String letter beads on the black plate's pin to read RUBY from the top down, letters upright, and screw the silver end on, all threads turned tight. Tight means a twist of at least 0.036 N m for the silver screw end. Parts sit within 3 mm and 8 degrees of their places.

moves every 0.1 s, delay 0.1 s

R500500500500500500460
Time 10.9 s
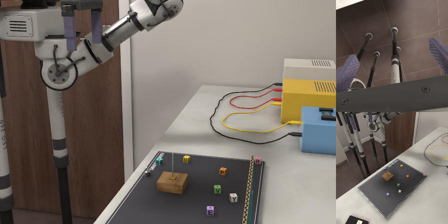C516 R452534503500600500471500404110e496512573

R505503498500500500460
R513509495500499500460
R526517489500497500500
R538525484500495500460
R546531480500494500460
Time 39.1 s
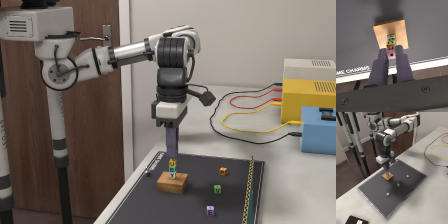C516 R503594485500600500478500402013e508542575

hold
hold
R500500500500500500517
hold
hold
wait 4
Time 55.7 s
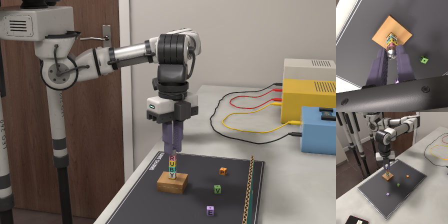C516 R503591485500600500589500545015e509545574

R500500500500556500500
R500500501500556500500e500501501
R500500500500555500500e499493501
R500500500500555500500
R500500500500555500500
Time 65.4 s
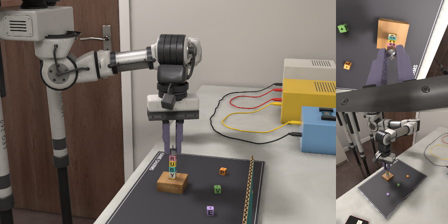C516 R503592485500600500401500487015e509550573

hold
R500500500500496500500
R500500500500477500500
R500500500500457500500
R500500500500447500500
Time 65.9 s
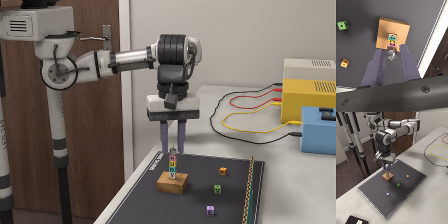C516 R503592485500600500406500465025e509548574

R500500501500445500500
R500500500500444500500
R500500500500444500500
R500500500500445500500
R500500500500445500500
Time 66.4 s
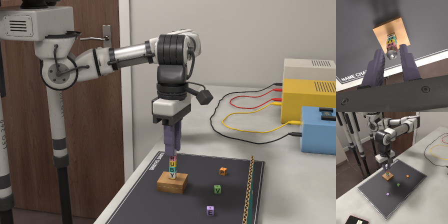C516 R503592485500600500482500402025e508542574

R500500500499445500500
R500500500499445500500
R500500501500445500500
R500500500500445501500
R500500500500445501500
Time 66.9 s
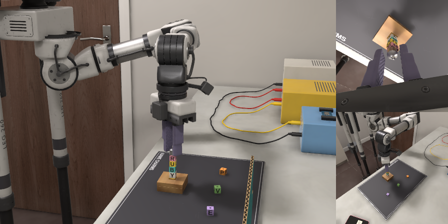C516 R503592485500600501574500433025e506535575

R500500500500445500500
R500500500500445500500e497492501
R500500500500445500500e500500501
R500500500500444500500
R500500500500444500500e499498500
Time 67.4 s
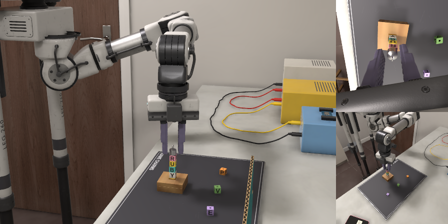C516 R503592485499600500596500529025e505531575

R500500500500445500500e500501500
R500500500500445500500e499498500
R500499500500445500500e501502500
R500500500500445500500e501502500
R500501500500445500500e499498500
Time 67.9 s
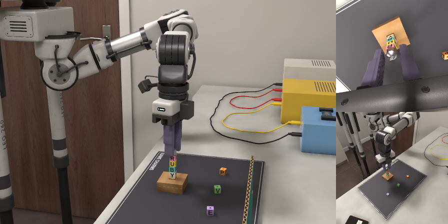C516 R503591485499600500524500597025e505532575

R500500500500445500500e500501500
R500499500500445500500e500499500
R500500500500445500500
R500500500500445500500
R500500500500448500500
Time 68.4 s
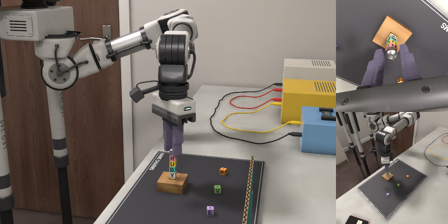C516 R503592485500600500430500571025e503528575

R500500500500467500500
R500500500500488500500
hold
R500500500500500500475
hold
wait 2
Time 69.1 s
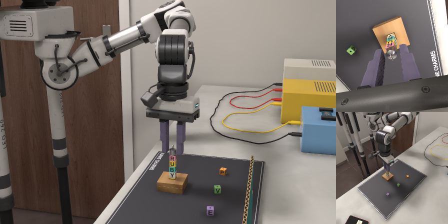C516 R503592485500600499407500538025e502524575

hold
hold
R500500500500504500500
R500500500500523500500
R500500500501544500500e507518500
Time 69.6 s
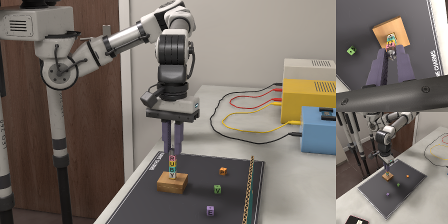C516 R503592485500600499410500544015e503526575

R500500500501553500500
R500501500500555500500
R500500500500555500500
R500500500500555500500
R500500500500555500500
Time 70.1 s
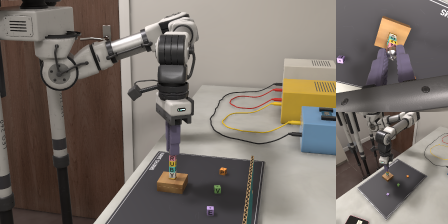C516 R503592485500600500487500599015e506535575

R500500500500555500500
R500500500500555500500
R500500500500555500500
R500500500500556500500e503514498
R500500500500556500500
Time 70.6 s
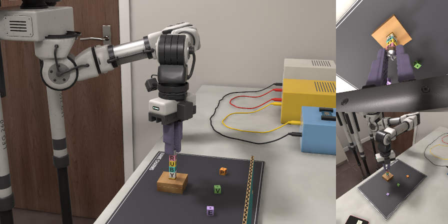C516 R503592485500600500578500562015e508542575

R500501500501555500500
R500501501500555500500
R500500501500555500500
R500500500500555500500
R500500500501555499500
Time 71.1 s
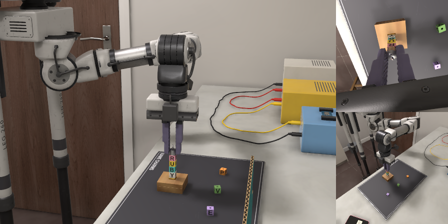C516 R503592485500600500594500465015e509547574

R500500500500555500500e499495500
R500501500500555500500
R500500500500555500500
R500500500500556500500
R500501500500556500500e500498500
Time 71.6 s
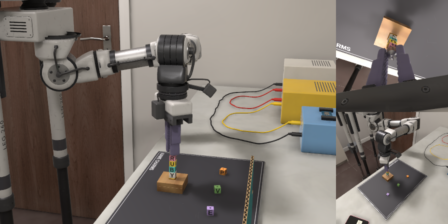C516 R503592485500600500519500402015e509549574

R500501500500555499500e499492501
R500501500500555499500
R500501500501555500500
R500501500501555500500
R500501500500555500500
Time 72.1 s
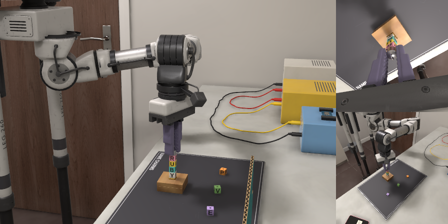C516 R503592485500600500425500433015e509549573

R500501500500552500500
R500501500500533500500
hold
hold
hold
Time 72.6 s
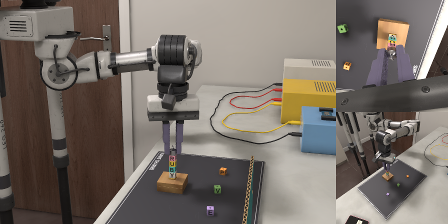C516 R503592485500600500401500487015e509551573

R500500500500500500510
hold
hold
hold
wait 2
R500500500500489500500
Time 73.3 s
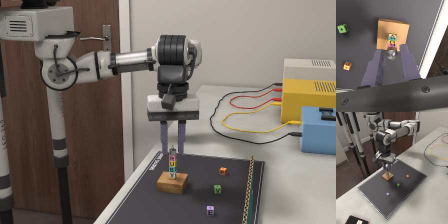C516 R503592485500600500401500487025e509551573

R500500500500469500500
R500500500500456500500
R500500500500452500500
R500500500500451500500
R500500500500451500500
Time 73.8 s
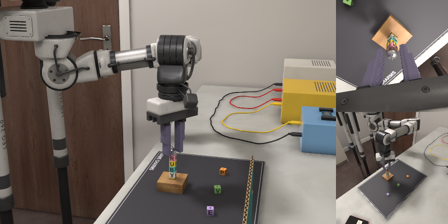C516 R503592485500600500436500423025e509547574

R500500500500451501500
R500500501500451501500
R500500501500451500500
R500499500500451500500
R500499500500451500500
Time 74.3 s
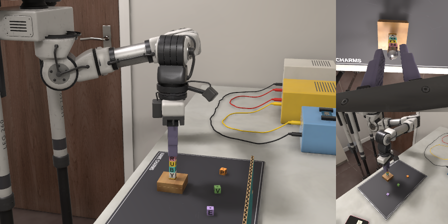C516 R503592485500600500522500402025e508542575

R500500500500451500500
R500500500500451500500
R500500500500451500500
R500500500500451500500
R500499500499451500500
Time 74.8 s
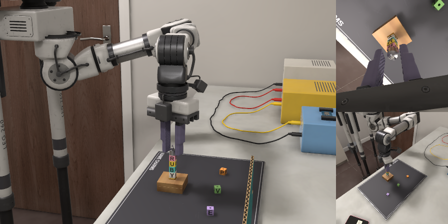C516 R503592485500600501591500458025e506536575

R501499500499462500500e498494501
R500500500500481500500
hold
hold
R500500500500500500475
hold
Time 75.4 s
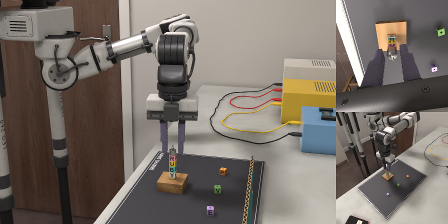C516 R503592485500600500600500492025e506534575

hold
hold
hold
hold
R500500500500511500500
R500500500500530500500
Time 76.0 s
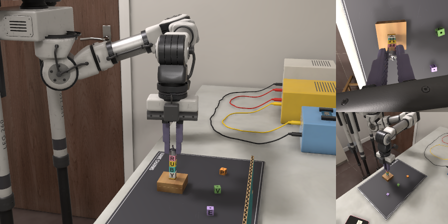C516 R503592485500600500600500490015e506534575

R500500500500542500500
R500500500500546500500
R500500500500547500500
R499500500500547500500
R499500500501547500500
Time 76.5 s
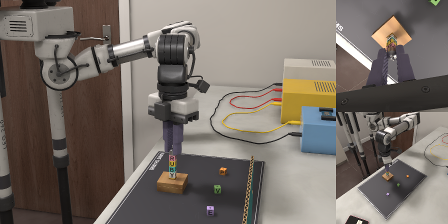C516 R503592485500600500563499422015e507540575

R500500500501547500500
R500500500500547500500
R500500500500547500500
R500500501501547500500
R500500500501547500500
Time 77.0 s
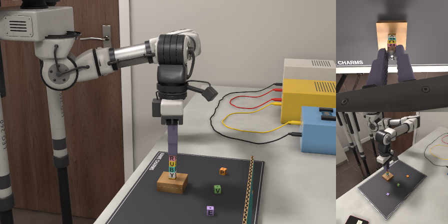C516 R503592485500600499480500402015e509545574

R500501500500544500500
R500500501500539500500
R500500501500531500500
R500500500501524500500
R500500500501516500500
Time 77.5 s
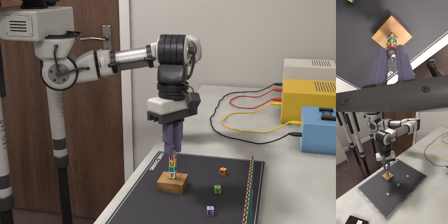C516 R503592485500600499422499438015e509549574

hold
R500500500500502500500
hold
hold
R500500500500500500525
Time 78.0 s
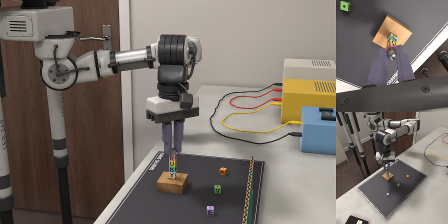C516 R503592485500600500416500446015e509549574

hold
hold
hold
hold
hold
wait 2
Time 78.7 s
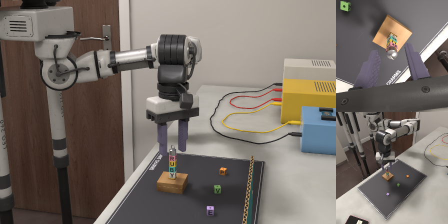C516 R503592485500600500416500446040e509549574

R500495500
R500487500e497482501
R498473502e494469502
R496457504e493468502
R490451508e493473502
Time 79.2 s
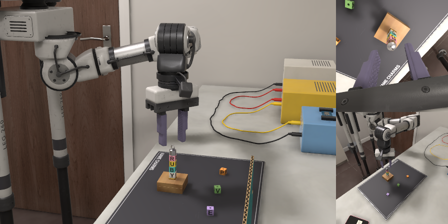C516 R502580486500600500416500446040e507539574

R483456512e494479506
R483467513
R487478509
R493489505
R497496502
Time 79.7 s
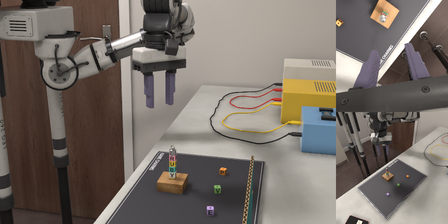C516 R495564491500600500416500447040e505531577

hold
hold
hold
hold
hold
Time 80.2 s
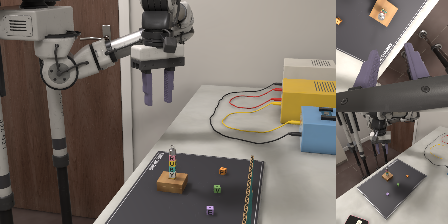C516 R495564491500600500416500447040e505531577

hold
hold
hold
hold
hold
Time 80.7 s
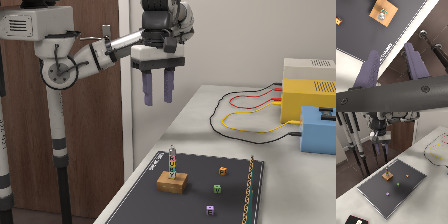C516 R495564491500600500416500446040e505531577

done
